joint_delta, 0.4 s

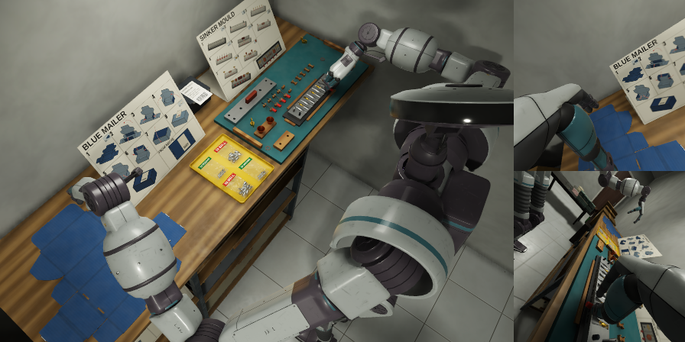R joints -25 64 26 96 111 -67 -98, 435 -600 75, 30 2 -95, 23 97 9, 6, tips 21 39 154, 23 76 155, 9 55 79. L joints 46 43 -17 102 41 -89 21, 727 371 264, 0 0 -100, -100 0 0, 119, tips 21 13 152, 30 -130 154, 6 -130 154. Torso joints 568. Base. Camera 91 633 1342, 26 -47 -84, -86 -52 3

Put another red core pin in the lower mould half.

R623547349502506556544497t500501500i500500499m500497510 L500501501502500500501500 B500500500
